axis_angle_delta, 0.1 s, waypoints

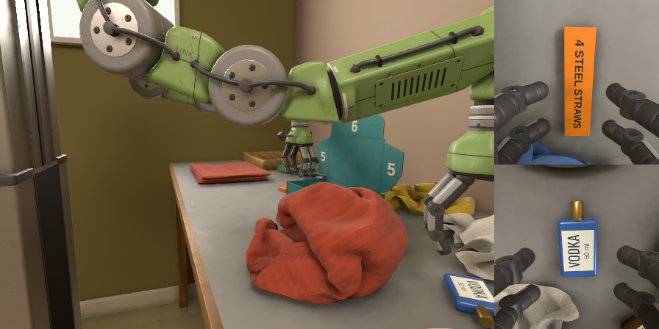R 544 -413 79, -1 1 -100, -75 66 1, 69, tips 19 -43 147, 18 42 146, -18 42 147, -18 -42 147. L 609 216 64, 0 0 -100, -23 97 0, 48, tips 18 32 147, 18 -32 147, -18 -32 147, -18 32 147. Base. Camera 148 -660 241, 30 94 -16, 95 -30 0

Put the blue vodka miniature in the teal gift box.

right position: 0.0 0.0 -1.6; rotation: -0.65 -0.65 -0.39 0.4; gripper: 7.2; thumb: 0.0 -0.1 0.0; index: 0.0 0.2 0.0; middle: 0.0 0.2 0.0; ring: 0.0 -0.2 0.0
left position: 0.0 0.0 0.0; rotation: -0.76 0.65 0.01 0.1; gripper: 4.8; thumb: 0.0 0.0 0.0; index: 0.0 0.0 0.0; middle: 0.0 0.0 0.0; ring: 0.0 0.1 0.0
base: 0.1 0.0 0.0
